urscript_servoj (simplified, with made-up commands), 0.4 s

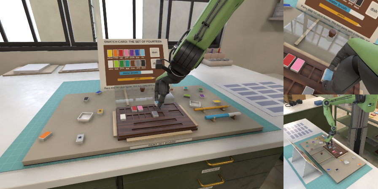R joints -63 82 107 -44 145, 255 -519 67, 13 12 -98, 40 -91 -6, 14, tips 16 27 124, 16 66 125, 7 45 63, -10 43 55. Torso joints 884. Camera 212 -24 337, 20 -88 -44, -97 -23 1
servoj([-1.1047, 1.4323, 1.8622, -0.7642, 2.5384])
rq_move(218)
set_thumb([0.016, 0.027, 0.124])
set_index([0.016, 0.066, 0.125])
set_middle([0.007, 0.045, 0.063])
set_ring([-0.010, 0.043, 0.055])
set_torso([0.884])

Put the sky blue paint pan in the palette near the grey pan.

servoj([-0.9944, 1.2737, 1.8095, -0.7071, 2.3627])
rq_move(255)
set_thumb([0.017, 0.039, 0.121])
set_index([0.017, 0.054, 0.122])
